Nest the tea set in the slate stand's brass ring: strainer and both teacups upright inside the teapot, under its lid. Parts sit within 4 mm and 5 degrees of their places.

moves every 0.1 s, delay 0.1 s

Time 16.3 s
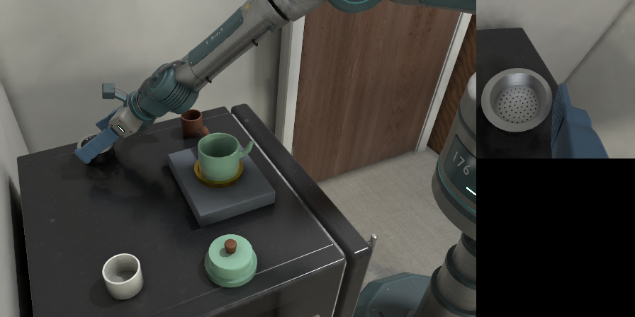C540 R418649453427560532533489594090e544554427

R503498500500500500460
R502498500500500501490
R502498499500500501490
R503497499500500500490
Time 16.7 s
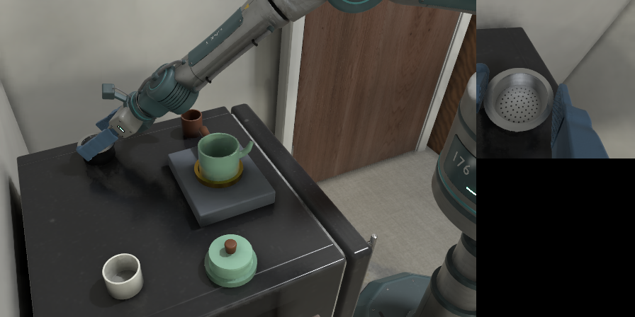C540 R418649453426559533533489594077e544554427

R503490499
R505481499
R514472496
R525467492
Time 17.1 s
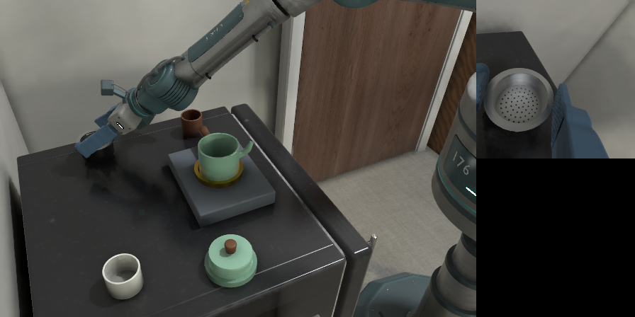C540 R419646453426559533533489594077e544551427

R536468488
R545473487
R549477486500500500500
R549479485
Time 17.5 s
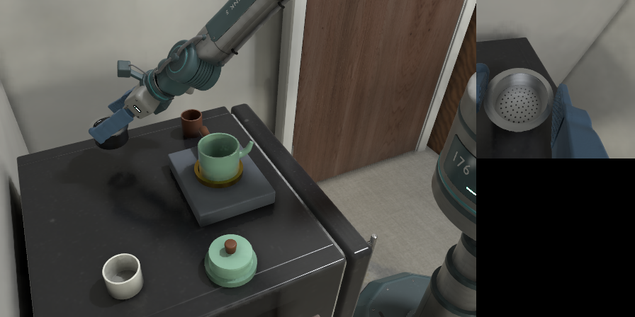C540 R431634448426559532532489594077e550531425

R549481485500500499500
R549481484
R549480485500499499500
R549481485
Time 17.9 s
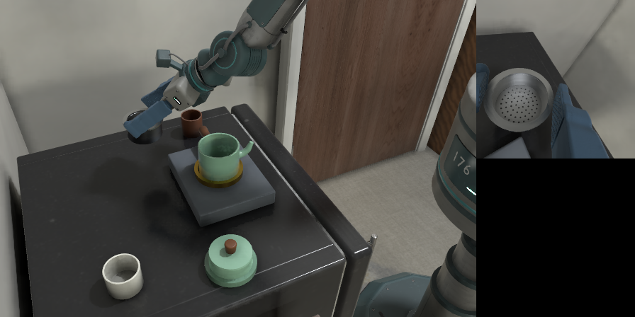C540 R454624441426559531531489594077e563509421

R549481485
R549482484
R547484485500500500500
R544490486
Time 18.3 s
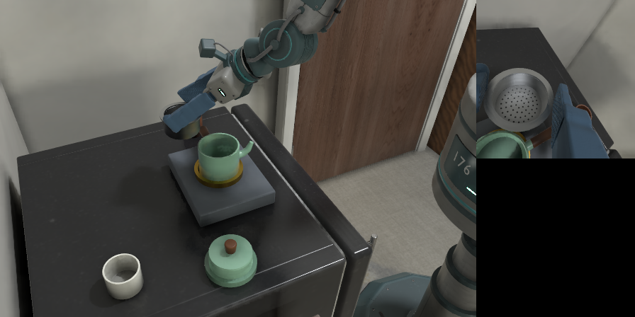C540 R474617434426559531531489595077e574496417

R535501489
R525511492
R513515496
R505513499
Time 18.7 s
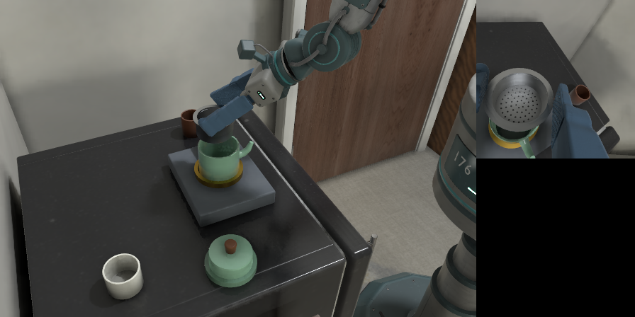C540 R486618430426559531531489595077e577494415

R502508500500499500500
hold
hold
hold
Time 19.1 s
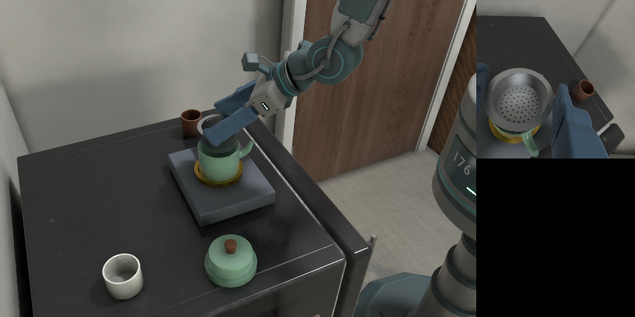C540 R487622430425559530530489595077e574496414

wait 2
R500498500
hold
R500499500
hold
